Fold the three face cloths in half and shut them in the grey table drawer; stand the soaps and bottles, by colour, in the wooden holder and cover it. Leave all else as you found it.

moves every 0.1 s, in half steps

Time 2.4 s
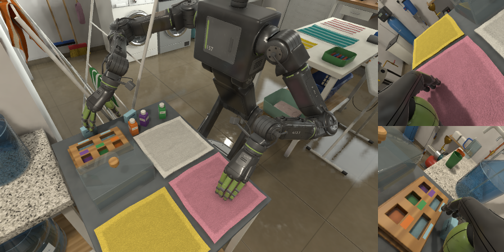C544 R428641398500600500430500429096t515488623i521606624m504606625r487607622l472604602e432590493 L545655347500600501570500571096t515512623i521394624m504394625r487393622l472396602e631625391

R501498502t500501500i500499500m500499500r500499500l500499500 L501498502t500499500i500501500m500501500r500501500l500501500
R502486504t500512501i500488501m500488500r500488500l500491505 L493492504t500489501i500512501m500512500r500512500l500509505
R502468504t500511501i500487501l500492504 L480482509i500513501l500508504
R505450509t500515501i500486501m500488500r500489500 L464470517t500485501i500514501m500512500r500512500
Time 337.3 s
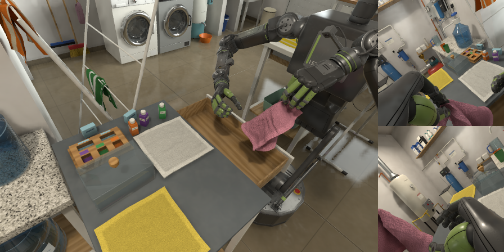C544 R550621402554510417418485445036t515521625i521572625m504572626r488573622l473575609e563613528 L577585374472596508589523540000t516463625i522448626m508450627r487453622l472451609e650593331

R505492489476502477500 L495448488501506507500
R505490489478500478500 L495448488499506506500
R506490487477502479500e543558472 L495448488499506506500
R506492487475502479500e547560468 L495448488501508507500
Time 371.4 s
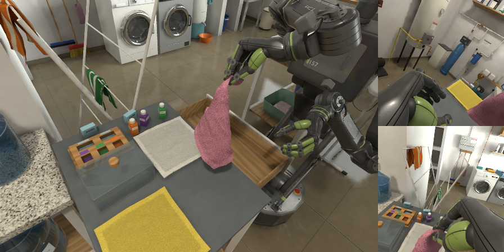C544 R531566364451586489446479581000t516539625i521551626m509553628r488547621l473549609e578539424 L579613357408537491490500600030t515475624i521431626m504430625r487430622l472428609e677644368

hold
hold
hold
hold
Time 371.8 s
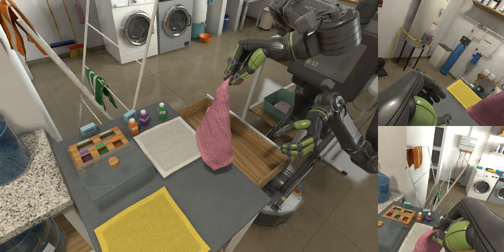C544 R531566364451586489446479581000t516539625i521551626m509553628r488547621l473549609e578539424 L579613357408537491491500600030t515475624i521431626m504430625r487430622l472428609e676644368

hold
hold
hold
hold
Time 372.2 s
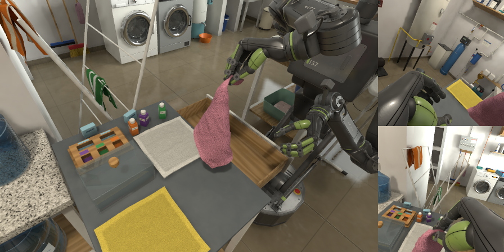C544 R531566364451586489446479581000t516539625i521551626m509553628r488547621l473549609e578539424 L579613357408537491491500600030t515475624i521431626m504430625r487430622l472428609e676644368

hold
hold
hold
hold
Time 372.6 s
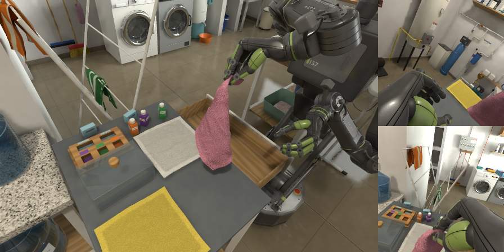C544 R531566364451586489446479581000t516539625i521551626m509553628r488547621l473549609e578539424 L579613357408537491491500600030t515475624i521431626m504430625r487430622l472428609e676644368

hold
hold
hold
hold
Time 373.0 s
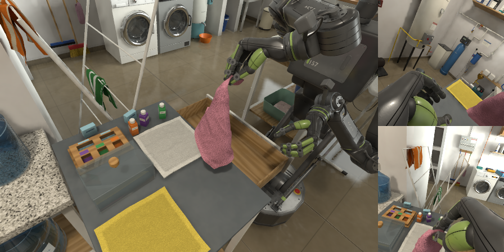C544 R531566364451586489446479581000t516539625i521551626m509553628r488547621l473549609e578539424 L579613357408537491491500600030t515475624i521431626m504430625r487430622l472428609e676644368

hold
R501498507500496500500 L502498501500502500500
R502498510502488501500 L503498499500506500500
R505498512502480501500e462490530 L504498497498508499500
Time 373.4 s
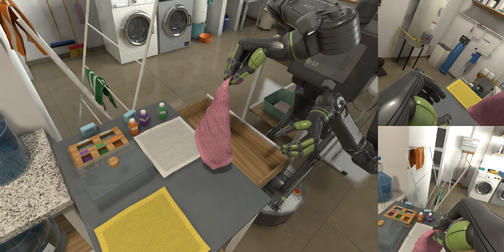C544 R531566364451586488442478579000t516539625i521551626m509553627r488547621l473549609e575538426 L579613357408537493492500600030t515475624i521431626m504430625r487430622l472428609e678643367

R506498514503476499500e454494538 L504498496497510501500
R504498513503474499500e456498538 L505498494497510501500
R505498512500474500500 L505498494499510502500
R507498513502474501500 L505498494499510502500
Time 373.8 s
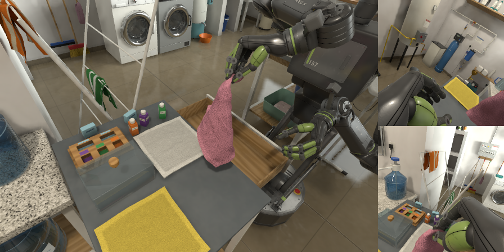C544 R533566366454586480429477566000t516539625i521551626m509553627r488547621l473549609e566536435 L580613355407537499500501600030t515475624i521431626m504430625r487430622l472428609e683642363

R507496513503472499500 L505498494498510499500
R505498512503472499500 L507498495498510499500
R503498513502474501500 L504498496497510501500
R504498513502474501500 L504498496497510501500
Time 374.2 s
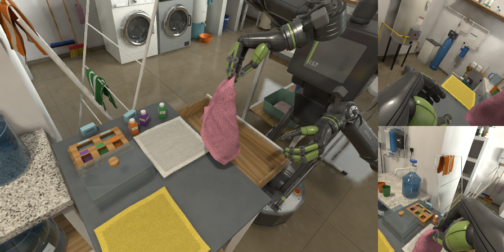C544 R534566368458587473418476552000t516539625i521551626m509553627r488547621l473549609e560534443 L581613354407537505507502600030t515475624i521431626m504430625r487430622l472428609e688639359

R505498512503472499500 L505498494499510502500
R505498512503472499500 L505498494499510502500e526480475
R505498512502474501500 L504498496498510499500
R504498509502474501500 L504498496498512499500
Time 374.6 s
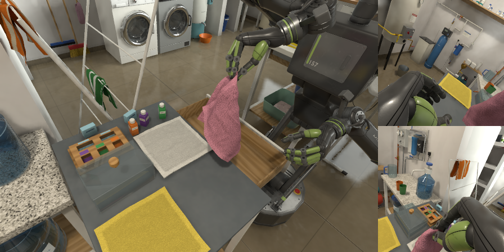C544 R535566369464587467409475534000t517540625i521551626m509552627r488547621l473549609e555534451 L582613353408536512514504599030t515475624i521431626m504430625r487430622l472428609e693636354

R504498511503472499500 L504498496497512501500
R505498512503472499500e482498540 L504498496497510501500
R505498512502472501500e485498539 L504498496499510502500
R504498511502472501500 L504500496500510500500
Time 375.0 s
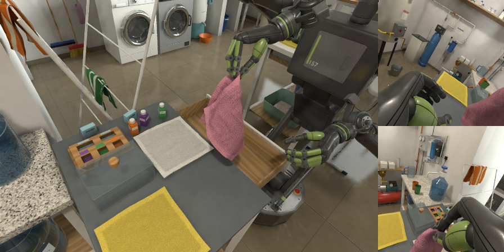C544 R536566371472588461404474511000t517540625i521551626m509552627r488547621l473549609e551533460 L583613351409536520523505597030t515475624i521431626m504430625r487430622l472428609e699632350

R504496511503474499500 L503500495498510499500
R504498511503474499500 L503498495497510501500
R504498509502472501500 L503498495497510501500
R504498509500472500500 L504498497497510501500
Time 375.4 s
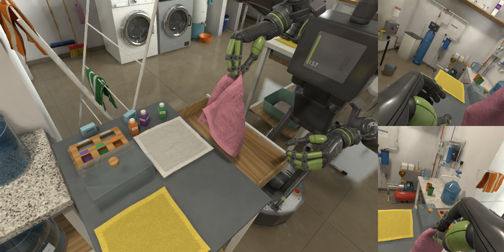C544 R537566372480588458404474491000t517540625i521551626m509552627r488547621l473549609e547535468 L583614350411536527531506595030t515475624i521431626m504430625r487430622l472428609e703628347

R504498511501474498500 L504498497497510501500
R504498511503474499500 L504498497500510500500
R504498509502472501500e489508535 L502498496500510500500
R504498509502472501500 L502498496497510501500
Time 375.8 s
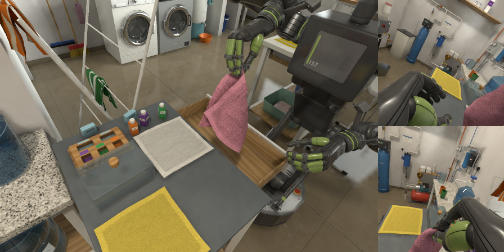C544 R538566374489589456408474471000t517540625i521551626m509552627r488547621l473549609e544538476 L584614349413536533538507592030t515475624i521431626m504430625r487430622l472428609e706623344

R503496508502472501500 L502498496497510501500
R503498508502472501500 L503500499497510501500
R504498509502474501500 L503498499499510502500
R504498509500474500500 L503498499500508500500
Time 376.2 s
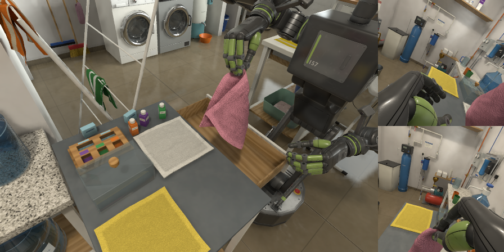C544 R539566375497590456416474453000t517540625i521551626m509552627r488547621l473549609e542541482 L584614349415536539545509589030t515475624i521431626m504430625r487430622l472428609e709619341

R504498509500474500500 L501498498500506500500
R503498508499472502500 L501500498497506501500
R503496508501472503500 L501498498497506501500
R504498509501472503500 L503498499499506502500
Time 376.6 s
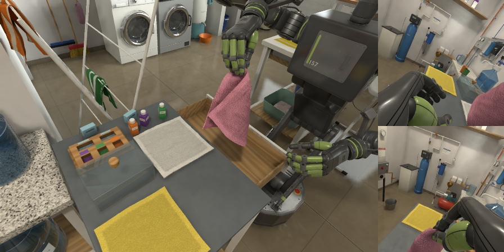C544 R540566376505590456428473436000t517540625i521551626m509552627r488547621l473549609e541545487 L584614348417536543549510587030t515475624i521431626m504430625r487430622l472428609e710616339

R504498509499472502500e497510519 L503498499499506502500
R505498507499474502500 L502500501499506502500
R503496508499474502500 L501498498
R504498506501472503500 L501498498500504500500
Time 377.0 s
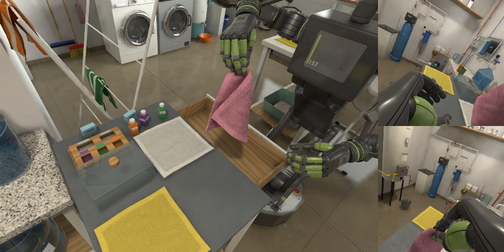C544 R541566378512590458442472423000t517540625i521551626m509551627r488547621l473549609e540547491 L584614348418535546552511585030t515475624i521431626m504430625r487430622l472428609e711613338

R504498506502472501500 L501498498497506501500
R505498507500474500500 L503498499497506501500
R505498507499472502500 L503498499499506502500
R505496507501472503500 L502500501499506502500
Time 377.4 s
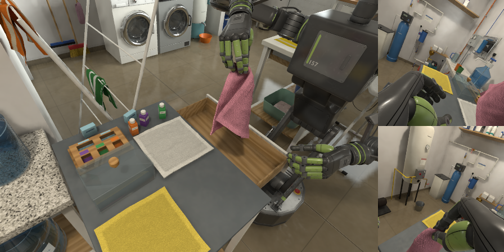C544 R542566378519590461457472414000t517540625i521551626m509551627r488547621l473549609e539551492 L584614347420535549555512582030t515475624i521431626m504430625r487430622l472428609e712610337

R505498507501472503500 L502500501499506502500
R504498506499472502500 L501498498499506502500
R504498506499474502500 L501498498500506500500
R505498507501474503500 L501498498498506499500
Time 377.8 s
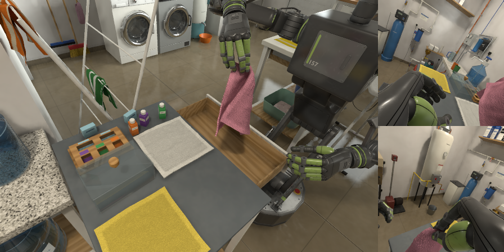C544 R543566380525591466479471407000t517540625i521551626m508551627r488547621l473549609e538555490 L584615347422534553559513579030t515475624i521431626m504430625r487430622l472428609e712607335

R505498507501472503500 L502498501497506501500
R504498506501472503500 L502498501499506502500
R504498504501472503500 L502498501499506502500
R506498505501472503500e500504478 L500498500499506502500
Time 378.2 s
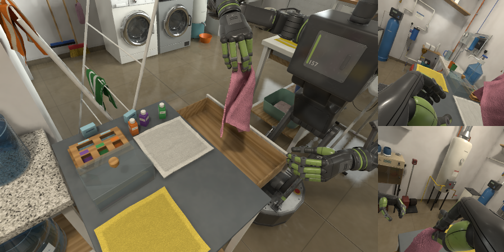C544 R544566381529591472497472404000t517540625i521551626m508551627r488547621l473549609e537558486 L584615346424534555562514577030t515475624i521431626m504430625r487430622l472428609e712604333

R505498507499472502500 L500500500499506502500
R504496506499474502500 L502500501499506502500
R504498506502474501500 L503498499497506501500
R506498505501472503500 L502498501498506499500
